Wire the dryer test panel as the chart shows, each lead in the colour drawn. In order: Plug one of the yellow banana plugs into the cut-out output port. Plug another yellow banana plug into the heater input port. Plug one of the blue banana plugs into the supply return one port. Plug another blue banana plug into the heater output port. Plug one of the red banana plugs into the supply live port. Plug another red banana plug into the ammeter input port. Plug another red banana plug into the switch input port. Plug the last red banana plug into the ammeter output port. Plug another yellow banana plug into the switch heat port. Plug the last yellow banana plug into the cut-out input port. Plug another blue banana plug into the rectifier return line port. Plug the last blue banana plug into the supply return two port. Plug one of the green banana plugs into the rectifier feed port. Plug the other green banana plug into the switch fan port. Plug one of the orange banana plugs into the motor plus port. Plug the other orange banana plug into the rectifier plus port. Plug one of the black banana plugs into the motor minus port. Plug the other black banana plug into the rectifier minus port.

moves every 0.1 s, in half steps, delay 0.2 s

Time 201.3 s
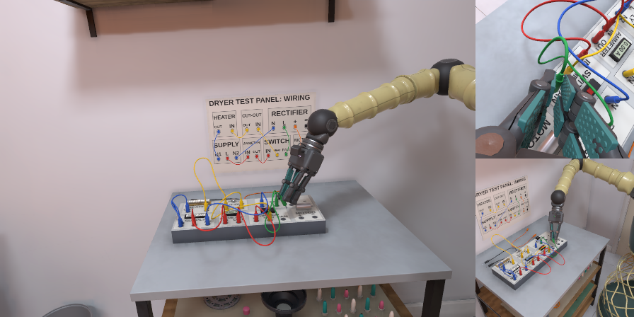C517 R530597455451583473452500588010e669523509

hold
hold
hold
R498500499
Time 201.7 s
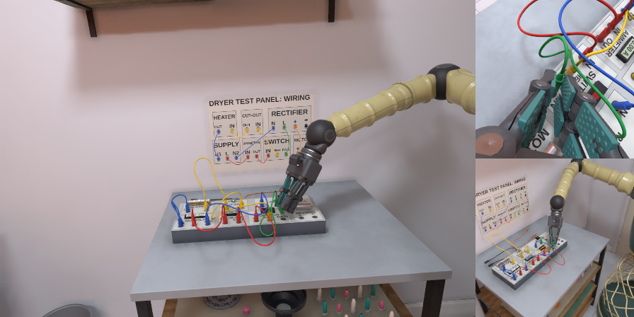C517 R529600455450582472452500588010e668524509

R498502499
R498506499
R497508497
R495508496
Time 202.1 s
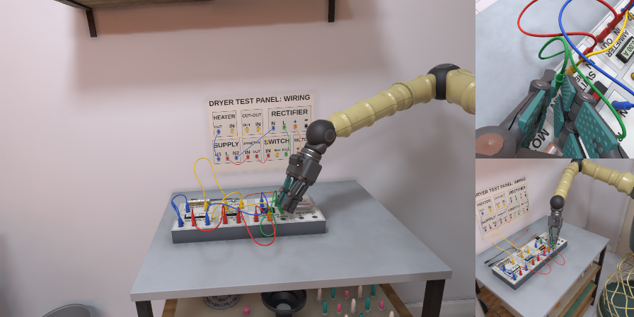C517 R529600454450582472452500588010e668524509

R495508496
hold
R500504497
R501506498
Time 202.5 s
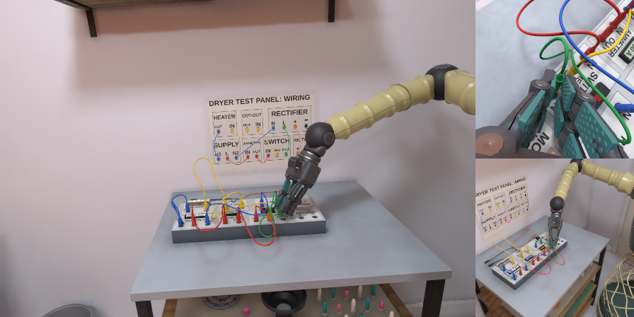C517 R528602454450582472452500588010e666524509

R501506498
R502504501500500500500
hold
hold
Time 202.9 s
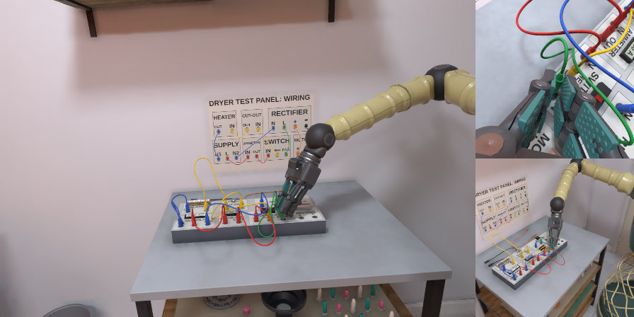C517 R528602454450582472452500588010e667525509

R500504500
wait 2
R504502501507500488500
R507498503513500477500
R507496503516500471500e453460495
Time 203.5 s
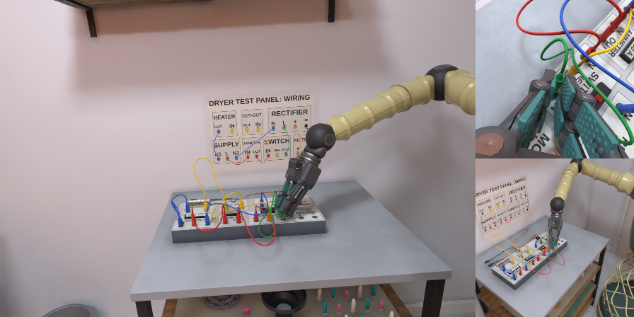C517 R528602454450582473452500588010e665523509

R506496502517500470500e444462493
R506496505517500470500
R506496505516500471500
R505496504516500471500
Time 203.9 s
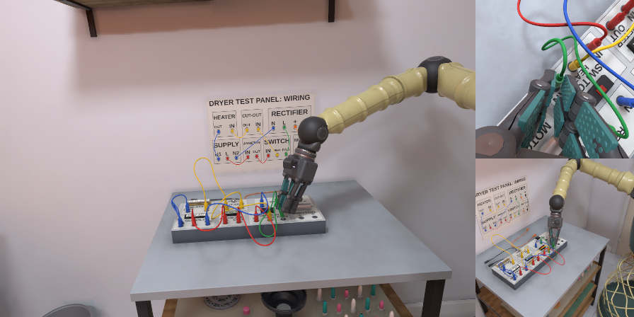C517 R530601455468593483452500587010e654515507

R503496503516500471500
R500496500516500471500
R498496499518500471500e427464479
R497494497518500471500
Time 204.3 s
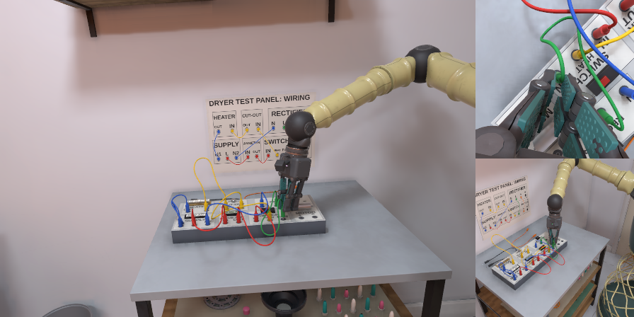C517 R531600456488599493452500587010e641506504

R497496497516500474500
R498502499508500484500
R501508498
R501514498
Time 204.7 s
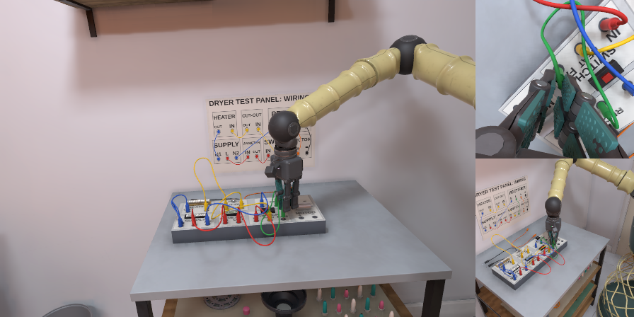C517 R530599455507600504452500587010e628500499

R500516500
R500518500
R500520500
hold
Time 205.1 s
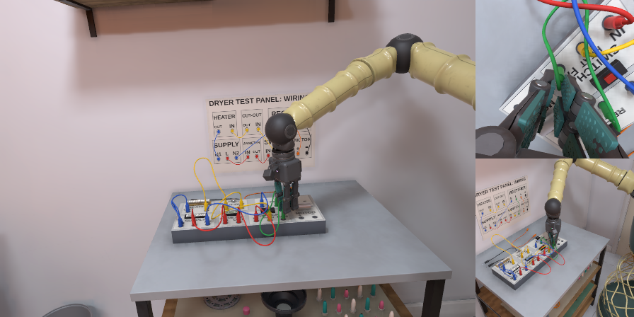C517 R530601455508600505452500588010e627500499

R500514500501500498500
hold
hold
R500510500e499512504
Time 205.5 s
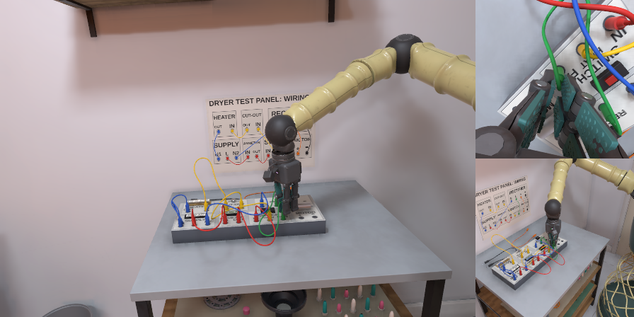C517 R530601455508600505452499587010e627500499

R500506500498500499515
hold
R500504500
hold
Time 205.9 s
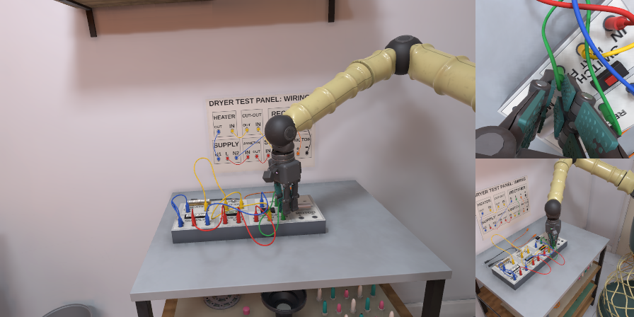C517 R530602455508600504452500587017e627502500

R501494498
R501480498
R500458500501500498505
R501426508504502495500e513464490
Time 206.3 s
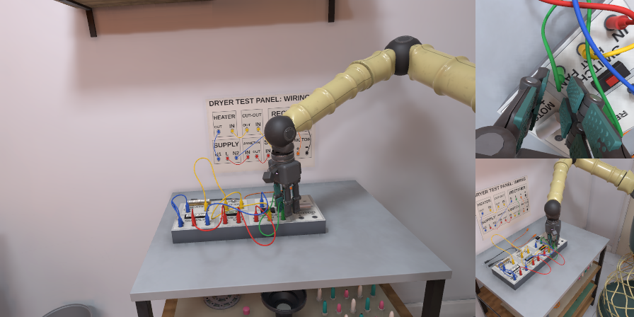C517 R530601455509600504452500587025e628501500

R505408522505506491504e520458488
R513416557506512487500e520460488
R519436588508516481500e516468490
R520462609510518478500e507484495
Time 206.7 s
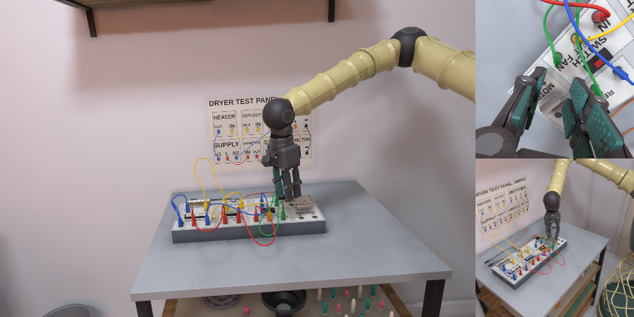C517 R531585459513599507454500589033e632492497

R519484616512518476500e497498497
R521502620510518475500e490506500
R525518615509518476500e483512502
R521544604509518476500e471524504
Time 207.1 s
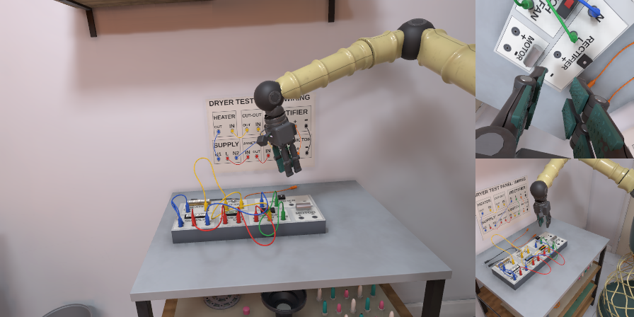C517 R536578482530595510466500594033e632491497

R516570591509516476500e459538506
R513592570506514479500e455550507
R512596549505510484500e458552507
R507578529504506488500
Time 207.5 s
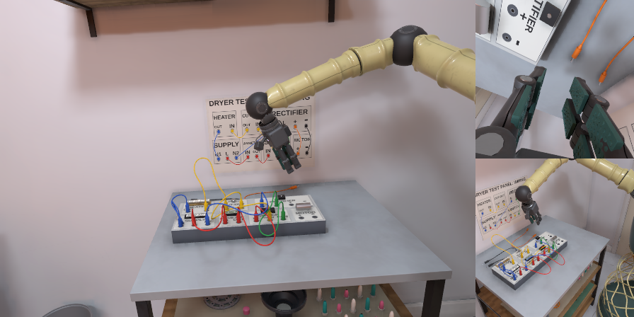C517 R540589504547588509479501598033e625499498

R502552517502504494500
R501528506
R502508501
hold
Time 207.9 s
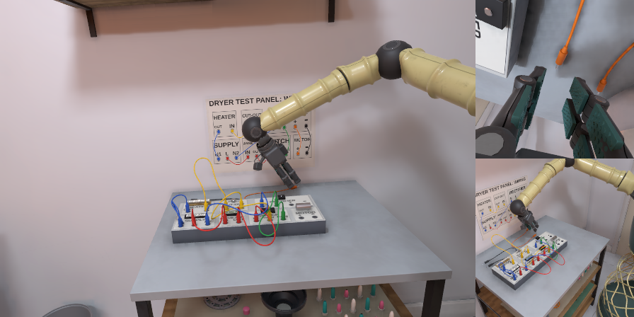C517 R541604509553584508484501599033e619505499

hold
hold
hold
R500514500501502498496
R500528497501504498491
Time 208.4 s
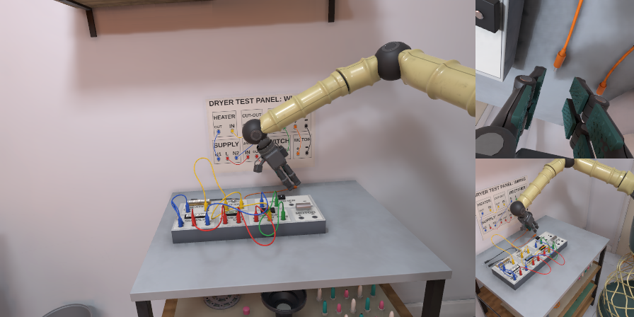C517 R541604509553584508484501599033e620505499

R501538496e493524505
R503540497500502500500e495526506
R503532497e496520505
R501522498
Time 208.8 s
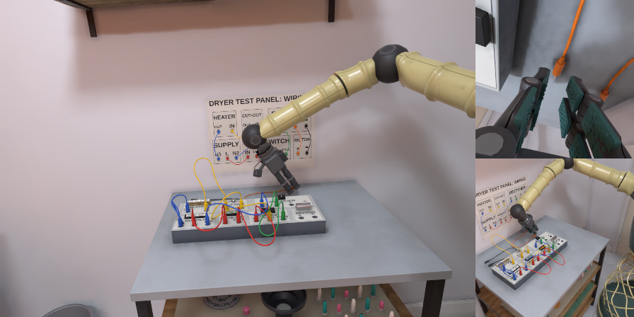C517 R541610509554584508486500599024e618509499

R501516498
R500514500
R500510500
R500508500500500500490
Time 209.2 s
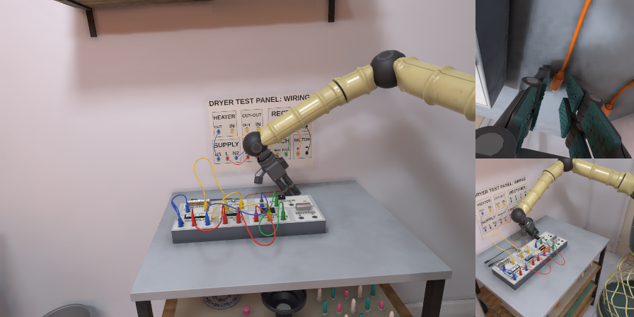C517 R542615509554584507486500599024e617511500

R500508500500500500490
R500508500500500500490
R500508500500500500492
R502508501500500500493
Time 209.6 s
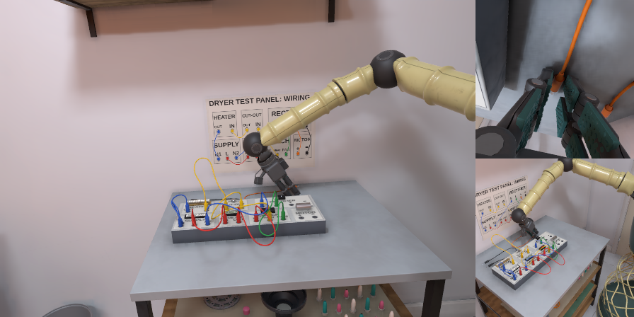C517 R541615509554584508486500599014e617511500

R502508501500500500495
R502506501500500500495
R502494501500500500495
R503478500
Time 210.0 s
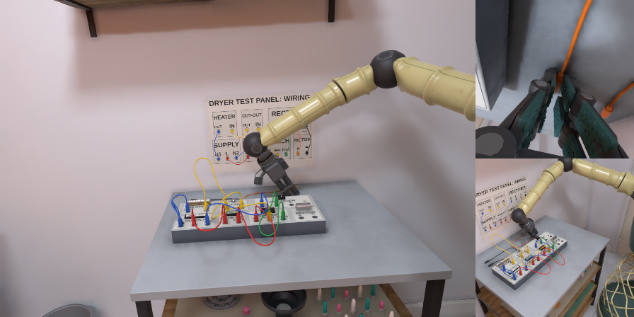C517 R541615509554584507486500599010e617511500

R503456500e516480500
R501444498
R498452499
R497464500
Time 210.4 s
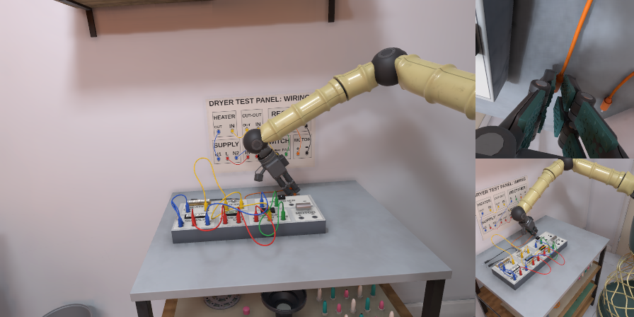C517 R542609509553584508486500599010e620507499

R498482499
R500494500
hold
hold
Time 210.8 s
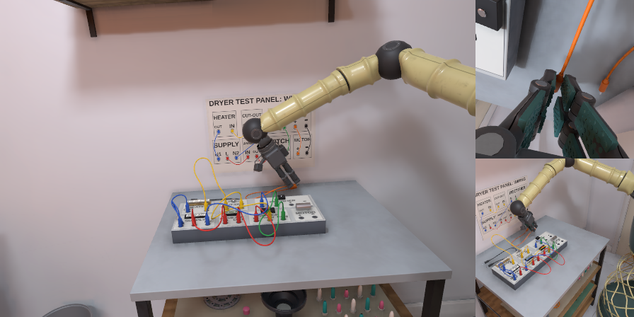C517 R542603509554584507486500599010e620504499

hold
R500480490499500507500
R502458481499496514500e546480507
R503434464496492527500e576470511
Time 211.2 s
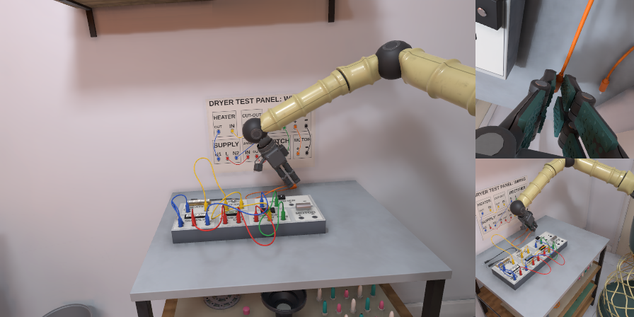C517 R542603509553584507486500599010e621503499

R504426447493490538500e599466511
R504434431489488545500e612474511
R506452420488488547500e614494512
R507470415485488547500e610512514
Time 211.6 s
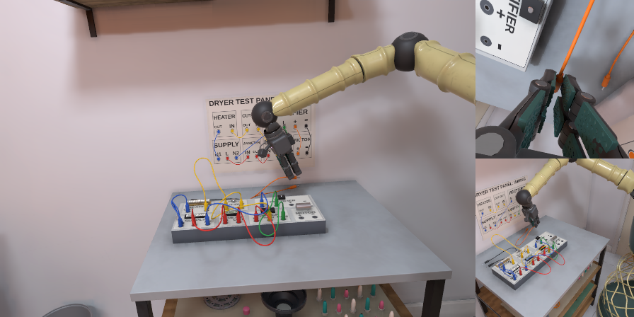C517 R542589500532594508480499598010e641497501

R505482414484488549500e607526515
R504490413484488549500e601536512
R505496411482486547500e595546510
R504504413481486546500e589554511
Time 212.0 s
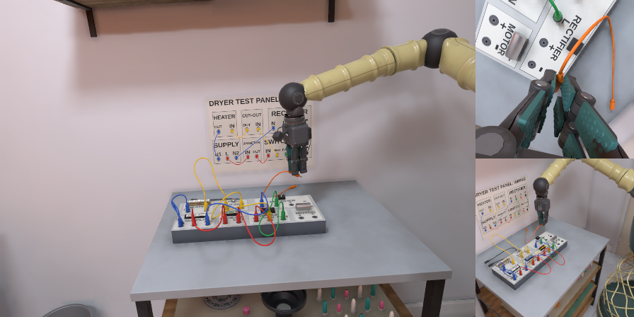C517 R543583482497600500471499596010e663501503

R504514416479486548500e583564508
R507536425479486545500
R508556437480488540500
R501562457486492530500
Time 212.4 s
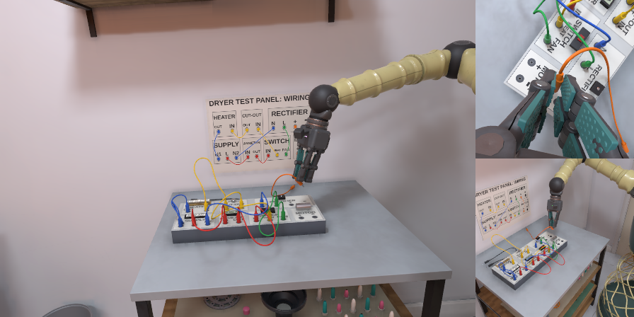C517 R544585463465592486461499592010e680513505

R495560475490494518500
R490550487495498509500e495532506
R489536491e489524507
R494518495e492508504
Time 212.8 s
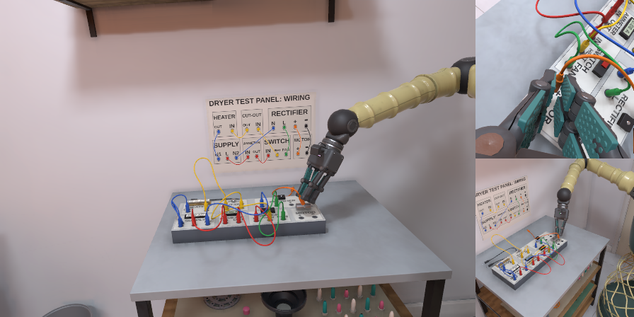C517 R544597455449582475456500590010e684522506

hold
hold
hold
hold
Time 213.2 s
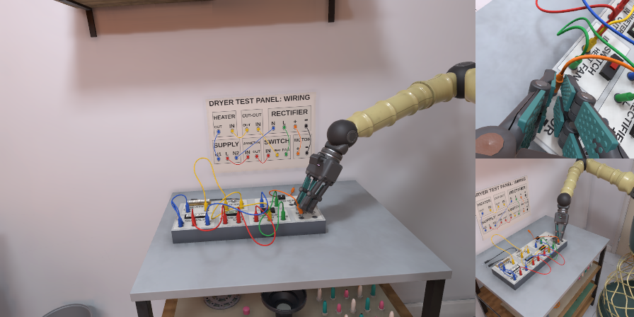C517 R543600455448582475456500590010e683523507

hold
hold
hold
hold
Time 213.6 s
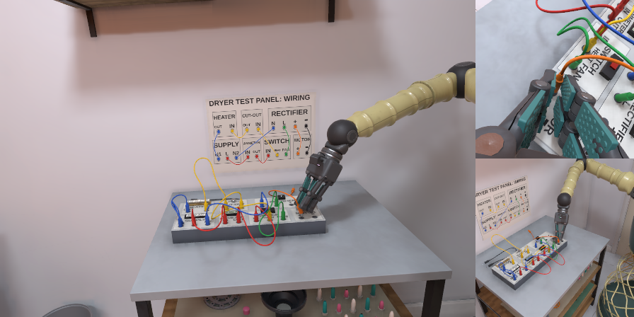C517 R543600455448582475456500590010e683523507

hold
hold
hold
hold
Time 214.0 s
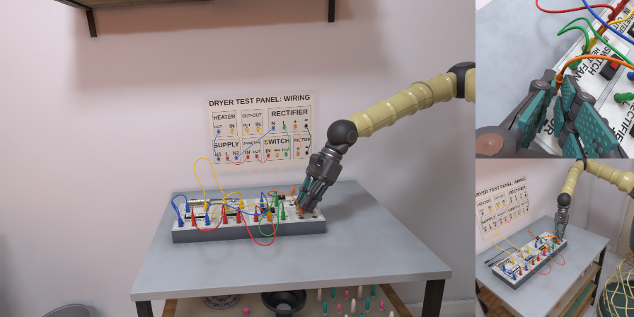C517 R543600455448582475456500590010e683523507

hold
hold
hold
hold
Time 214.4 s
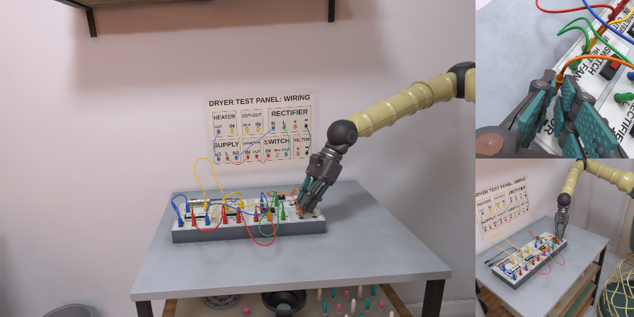C517 R543600455448582475456500590010e683523507

hold
R496502499
R493504497
R494506495
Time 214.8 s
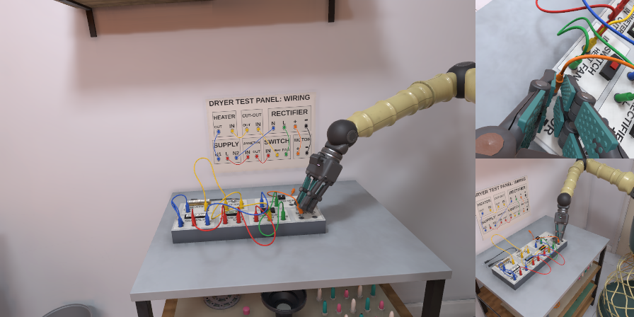C517 R543601455448582475456500590010e683523507

R495504496
R497502497
R497502497
R498504499
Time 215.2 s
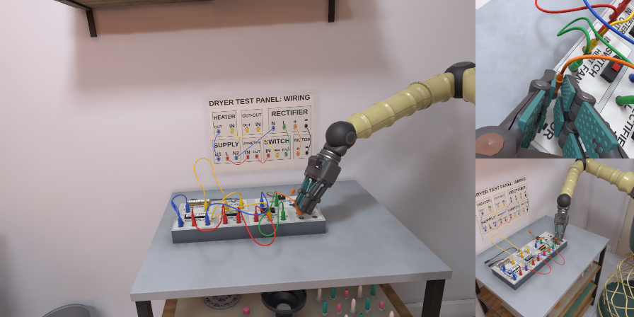C517 R542602454448582475456500590010e681523507

R501506498
hold
hold
hold
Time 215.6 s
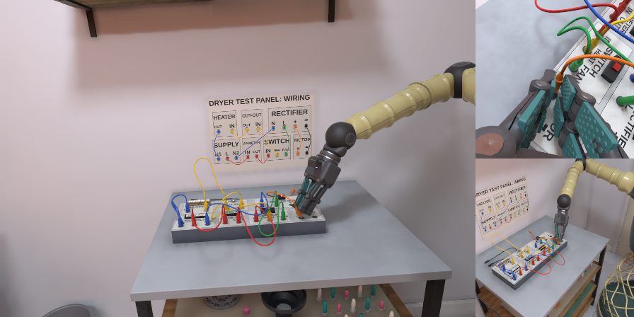C517 R542602454448582475456499590010e681524507

R501500498506498487500
R504496501510500475500
R506494502514500470500
R507494503516500471500
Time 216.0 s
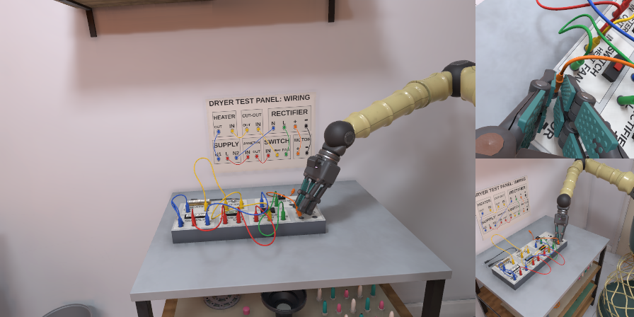C517 R542602454456587478456500590010e676520507

R506494502513500472500e441462496
R506494502513500472500
R503494503514500470500
R504494501516500471500
